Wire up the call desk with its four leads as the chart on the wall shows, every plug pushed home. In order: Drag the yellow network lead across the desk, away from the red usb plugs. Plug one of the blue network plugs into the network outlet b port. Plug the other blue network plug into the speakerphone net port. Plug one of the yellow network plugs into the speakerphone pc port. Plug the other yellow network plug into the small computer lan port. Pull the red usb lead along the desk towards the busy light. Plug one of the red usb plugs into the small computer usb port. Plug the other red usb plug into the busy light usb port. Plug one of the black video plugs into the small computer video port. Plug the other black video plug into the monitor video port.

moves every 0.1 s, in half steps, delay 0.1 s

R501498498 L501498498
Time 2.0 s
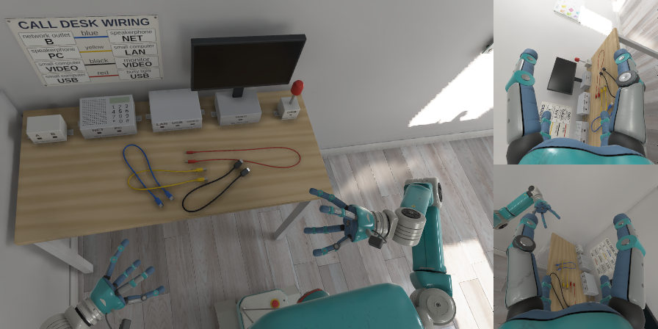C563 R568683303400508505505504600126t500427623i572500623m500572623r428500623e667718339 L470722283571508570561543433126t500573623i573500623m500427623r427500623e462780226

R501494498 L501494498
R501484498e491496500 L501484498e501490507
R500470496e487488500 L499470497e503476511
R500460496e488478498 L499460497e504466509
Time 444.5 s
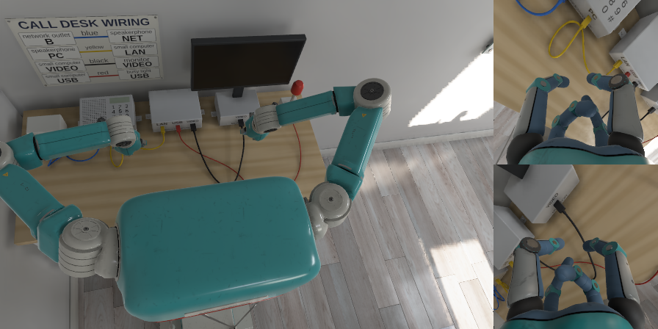C563 R544757404493594534518535408000t500470621i523500623m500483579r486500623e612673385 L444756383494595530481469593000t500530623i522500623m500517579r478500623e382701335

hold
hold
hold
hold
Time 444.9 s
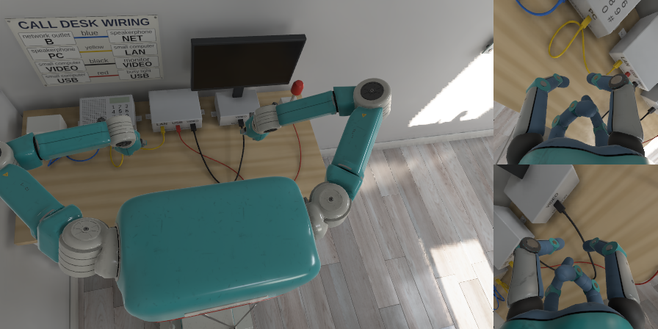C563 R544757404493594534518535408000t500470621i523500623m500483579r486500623e612673385 L444756383494595530481469593000t500530623i522500623m500517579r478500623e382701335

hold
hold
hold
hold
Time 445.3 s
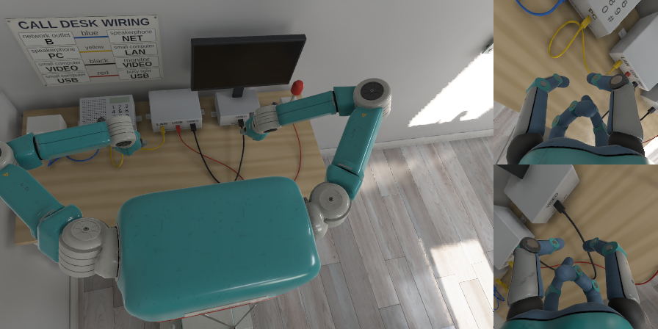C563 R544757404493594534518535408000t500470621i523500623m500483579r486500623e612673385 L444756383494595530481469593000t500530623i522500623m500517579r478500623e382701335

done
